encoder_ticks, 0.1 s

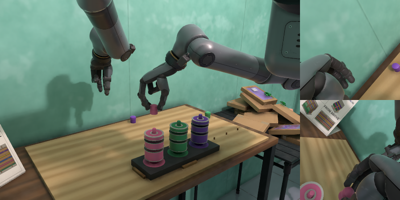R joints 28 22 -57 115 11 -79 42, 477 62 191, 1 -1 -100, 87 50 0, 19, tips 17 27 123, 25 63 124, 6 63 124, -14 43 56. L joints 88 40 -110 77 65 -28 61, 723 79 192, 0 0 -100, -95 31 0, 35, tips 17 -21 123, 26 -74 124, 6 -73 125, -13 -40 66. Torso joints 756. Camera -78 561 447, 72 -63 -31, -66 -75 0
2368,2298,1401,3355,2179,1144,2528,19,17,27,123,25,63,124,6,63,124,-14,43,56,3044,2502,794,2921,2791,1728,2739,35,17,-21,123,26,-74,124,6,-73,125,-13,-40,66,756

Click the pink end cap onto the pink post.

2378,2254,1366,3338,2156,1128,2547,5,18,39,120,25,58,123,6,57,122,-13,42,57,3042,2501,794,2922,2782,1727,2746,37,17,-20,124,26,-74,124,6,-73,125,-13,-40,66,756
